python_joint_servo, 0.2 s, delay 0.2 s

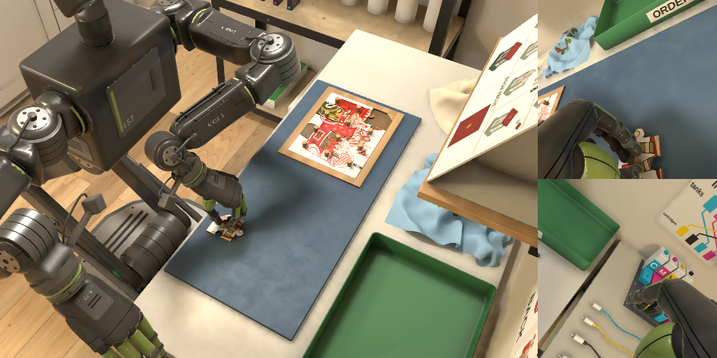R joints 81 79 -43 100 -98 93 -163, 441 -449 226, 0 0 -100, 100 0 0, 96, tips 15 -12 123, 21 106 124, 4 106 125, -13 107 122, -28 104 102. L joints 100 -8 -99 103 72 -105 135, 368 -93 34, 0 0 -100, -90 -44 1, 7, tips 15 -35 125, 24 -56 126, 6 -57 125, -10 -40 66, -22 -39 59. Torso joints 280. Base. Camera 792 -642 1010, -32 55 -77, 86 50 0
right.servo_j([1.415, 1.376, -0.745, 1.737, -1.703, 1.628, -2.846])
right.gripper.move(0.096)
right.move_thumb(0.015, -0.012, 0.123)
right.move_index(0.021, 0.106, 0.124)
right.move_middle(0.004, 0.106, 0.125)
right.move_ring(-0.013, 0.107, 0.122)
right.move_little(-0.028, 0.104, 0.102)
left.servo_j([1.742, -0.143, -1.719, 1.803, 1.254, -1.829, 2.365])
left.gripper.move(0.007)
left.move_thumb(0.015, -0.035, 0.125)
left.move_index(0.024, -0.056, 0.126)
left.move_middle(0.006, -0.057, 0.125)
left.move_ring(-0.010, -0.040, 0.066)
left.move_little(-0.022, -0.039, 0.059)
torso.move(0.280)
base.move(0.000, 0.000, 0.000)

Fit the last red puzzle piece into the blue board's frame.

left.servo_j([1.765, -0.137, -1.687, 1.805, 1.278, -1.850, 2.351])
left.gripper.move(0.000)
left.move_thumb(0.016, -0.039, 0.124)
left.move_index(0.024, -0.052, 0.125)
left.move_middle(0.006, -0.055, 0.124)
left.move_ring(-0.010, -0.040, 0.064)
left.move_little(-0.021, -0.039, 0.057)
